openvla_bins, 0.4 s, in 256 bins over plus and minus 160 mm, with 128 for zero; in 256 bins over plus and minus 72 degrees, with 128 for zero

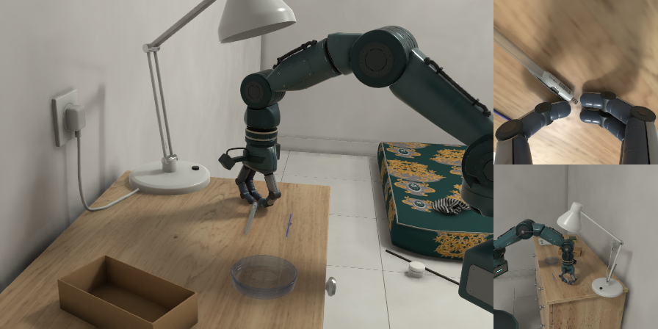R 22 77 1120, -4 94 34, -63 -29 73, 8, tips 0 -12 108, 10 11 109, -10 10 108. Camera 450, 2 -94 -34

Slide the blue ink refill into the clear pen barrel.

130 122 126 129 126 127 25 128 128 128 128 128 128 128 129 129
